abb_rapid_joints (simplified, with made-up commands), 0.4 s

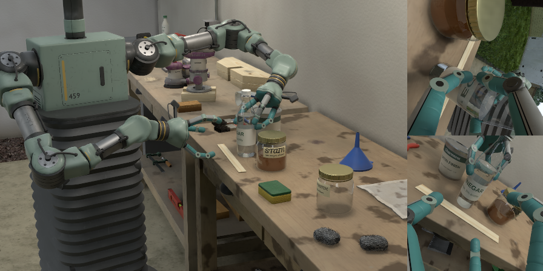R joints 53 2 -81 108 -157 37 -77, 340 305 92, 7 97 -23, 100 -7 0, 105, tips 0 -61 146, 52 30 146, -52 30 146. L joints 41 101 -59 97 -49 73 -82, 367 454 114, 32 -72 -62, 67 -29 68, 42, tips 0 11 146, 11 -7 148, -55 -32 151. Torso joints 283. Camera 1903 -570 664, -84 46 -30, 48 87 -2
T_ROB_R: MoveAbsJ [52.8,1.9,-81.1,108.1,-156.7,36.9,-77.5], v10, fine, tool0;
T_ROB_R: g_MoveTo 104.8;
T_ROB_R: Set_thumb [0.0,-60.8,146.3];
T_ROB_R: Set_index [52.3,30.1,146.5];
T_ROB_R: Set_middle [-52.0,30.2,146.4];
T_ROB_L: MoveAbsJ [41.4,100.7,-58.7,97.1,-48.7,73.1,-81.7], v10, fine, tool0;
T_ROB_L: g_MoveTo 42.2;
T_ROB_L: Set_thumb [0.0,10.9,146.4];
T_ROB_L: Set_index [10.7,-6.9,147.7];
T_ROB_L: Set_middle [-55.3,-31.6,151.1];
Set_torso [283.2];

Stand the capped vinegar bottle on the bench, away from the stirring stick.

T_ROB_R: MoveAbsJ [52.8,1.9,-81.0,108.2,-156.8,37.0,-77.5], v10, fine, tool0;
T_ROB_R: g_MoveTo 105.5;
T_ROB_R: Set_thumb [0.0,-60.7,146.3];
T_ROB_R: Set_index [53.4,30.5,146.4];
T_ROB_R: Set_middle [-52.5,29.8,146.3];
T_ROB_L: MoveAbsJ [41.9,101.3,-55.5,93.6,-50.5,77.7,-80.5], v80, fine, tool0;
T_ROB_L: g_MoveTo 27.4;
T_ROB_L: Set_thumb [0.0,3.5,142.8];
T_ROB_L: Set_index [-1.1,-5.5,142.9];
T_ROB_L: Set_middle [-34.6,-19.5,151.9];
